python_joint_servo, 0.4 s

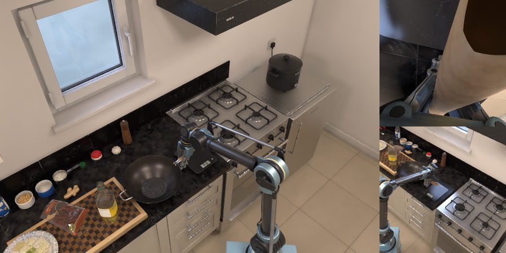R joints -46 8 105 14 89 91, 629 470 35, -17 17 -97, -71 -71 0, 3. Camera -619 302 1532, 72 7 -69, 7 -100 -2
arm.servo_j([-0.802, 0.134, 1.836, 0.237, 1.559, 1.585])
arm.gripper.move(0.003)

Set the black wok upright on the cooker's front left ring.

arm.servo_j([-0.796, 0.128, 1.821, 0.254, 1.556, 1.577])
arm.gripper.move(0.000)
